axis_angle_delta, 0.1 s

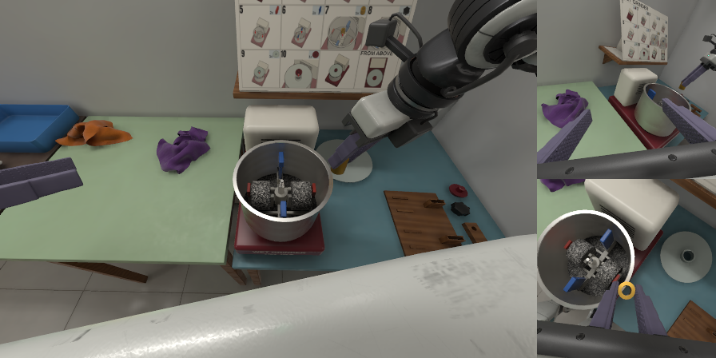R 368 -212 297, 27 11 -96, 27 -96 -3, 29. L 388 276 346, 51 -79 -34, -66 -62 42, 128. Base. Camera 141 -13 594, 56 -11 -82, -19 -98 0

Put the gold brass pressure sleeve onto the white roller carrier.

right position: 1.4 6.2 2.1; rotation: 0.09 -0.19 0.98 11.8; gripper: 0.0
left position: 0.0 0.0 0.0; rotation: -0.90 0.29 -0.31 0.1
base: 0.0 0.0 0.0
